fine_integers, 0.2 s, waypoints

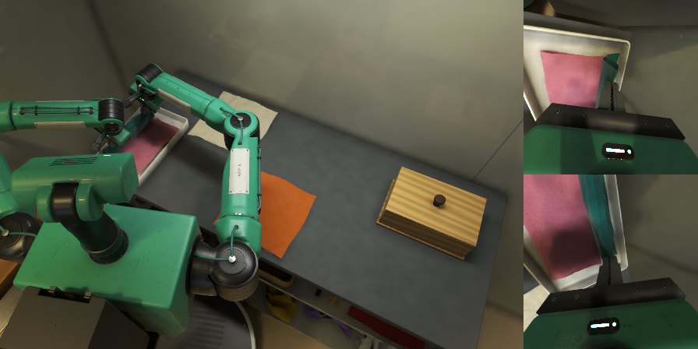R 679 215 93, 15 39 -91, 33 85 41, 2. L 518 277 93, 15 37 -92, 33 85 40, 2. Base. Camera -203 -361 1132, 54 9 -84, 16 -99 -1
67920,21488,9305,5462,29451,6373,202,51824,27724,9259,5566,29489,6167,199,0,0,0

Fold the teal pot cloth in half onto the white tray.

67496,20527,8384,5600,29465,6223,239,51477,26715,8348,5704,29501,6017,218,1,-1,-3
